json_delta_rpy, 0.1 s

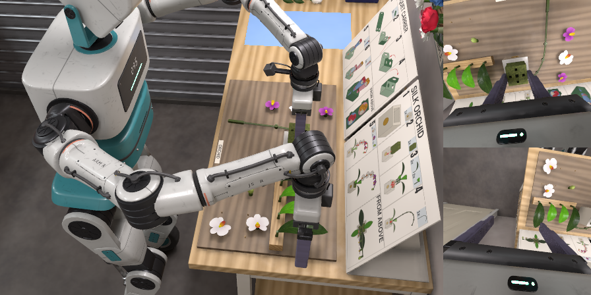R 576 -318 219, 0 0 -100, 0 100 0, 128. L 553 52 138, 1 0 -100, -1 100 0, 56. Base. Camera 549 -896 1149, -15 64 -75, 99 16 -6

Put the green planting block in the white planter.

{"left": {"position": {"x": -0.2, "y": 0.0, "z": -2.5}, "grip": 0.36}}
